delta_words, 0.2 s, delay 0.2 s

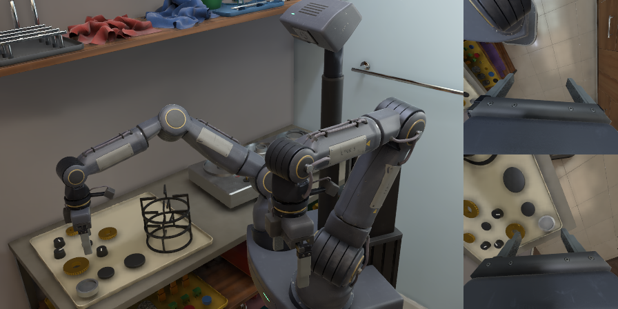R -454 810 1145, 0 100 0, 29 0 -96, 83. L 83 613 770, 0 100 0, 30 0 -95, 110. Base. Camera 1781, -2 44 90, 100 5 0

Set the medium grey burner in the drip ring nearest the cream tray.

R left 20 down 73 near 25 ccw 5 L right 0 B500500500
